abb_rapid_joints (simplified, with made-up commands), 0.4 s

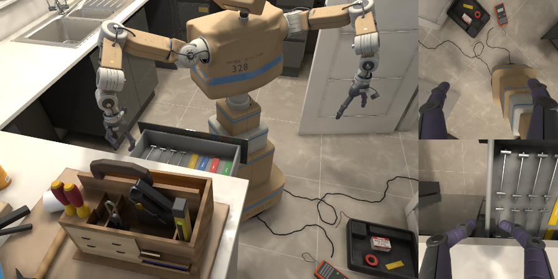R joints 29 122 -46 100 -69 25 40, 166 -642 910, 0 0 -100, 71 71 0, 39, tips 0 -28 146, 0 27 147. L joints 117 28 -117 84 -77 22 -126, 453 280 897, 0 0 -100, 0 -100 0, 126, tips 0 75 146, 0 -74 147. Torso joints 418. Camera 1066 -712 1738, -64 32 -70, 48 88 -4
T_ROB_R: MoveAbsJ [29.2,122.1,-46.4,99.8,-69.2,25.2,39.9], v10, fine, tool0;
T_ROB_R: g_MoveTo 39.2;
T_ROB_R: Set_thumb [0.0,-28.4,146.1];
T_ROB_R: Set_index [0.0,27.3,147.0];
T_ROB_L: MoveAbsJ [116.6,28.3,-116.5,84.5,-77.5,22.2,-126.3], v10, fine, tool0;
T_ROB_L: g_MoveTo 126.1;
T_ROB_L: Set_thumb [0.0,74.6,146.0];
T_ROB_L: Set_index [0.0,-74.0,146.6];
Set_torso [417.7];

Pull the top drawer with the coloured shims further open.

T_ROB_R: MoveAbsJ [31.0,123.0,-47.1,100.4,-69.1,25.6,39.7], v150, fine, tool0;
T_ROB_R: g_MoveTo 39.4;
T_ROB_R: Set_thumb [0.0,-28.9,146.1];
T_ROB_R: Set_index [0.0,27.7,147.0];
T_ROB_L: MoveAbsJ [117.7,29.1,-114.8,85.7,-79.0,21.6,-125.9], v150, fine, tool0;
Set_torso [375.8];
